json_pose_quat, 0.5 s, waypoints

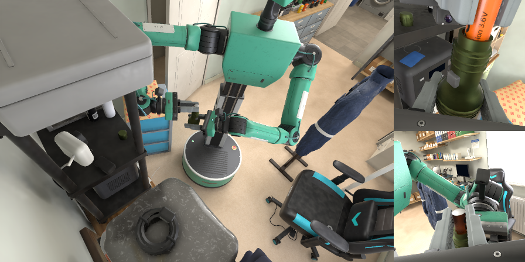R 476 -263 1397, -18 98 0, 98 18 2, 17. L 474 -280 1298, -16 -94 -28, -98 18 -2, 48. Camera 1043 -282 2021, -58 5 -81, -10 99 13
{"right": {"position": [0.476, -0.263, 1.397], "rotation": [0.537, -0.448, -0.548, -0.459], "gripper": 0.017}, "left": {"position": [0.474, -0.280, 1.298], "rotation": [0.453, 0.510, -0.618, 0.390], "gripper": 0.048}}

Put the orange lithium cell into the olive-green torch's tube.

{"right": {"position": [0.475, -0.262, 1.389], "rotation": [0.537, -0.448, -0.547, -0.459], "gripper": 0.057}, "left": {"gripper": 0.038}}
